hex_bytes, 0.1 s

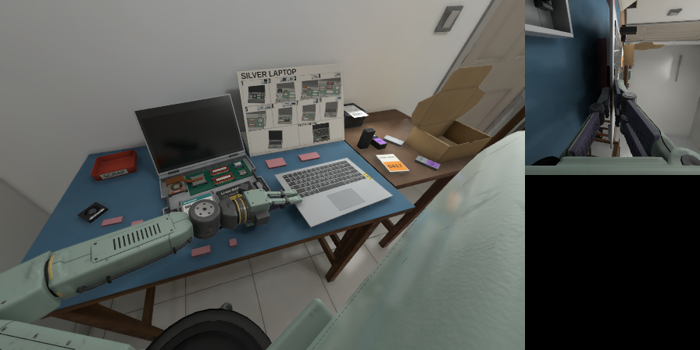R 87 417 339, 89 19 40, 18 -98 7, 5. Base. Head -38 44. Camera 461, 0 69 72, 100 0 0

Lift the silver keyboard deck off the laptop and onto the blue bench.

7FB7C681085B8037FAFFA800800800800800
